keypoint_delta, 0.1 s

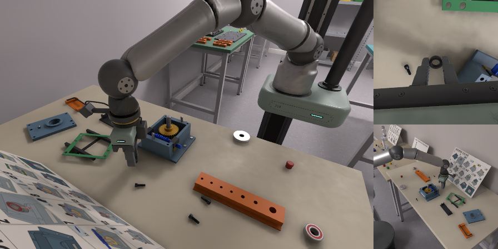R -132 385 372, 0 100 0, -2 0 100, 23. Base. Camera 421, 2 59 81, 100 -4 0

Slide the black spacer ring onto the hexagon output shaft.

R510463514500500523501500477 B500500500
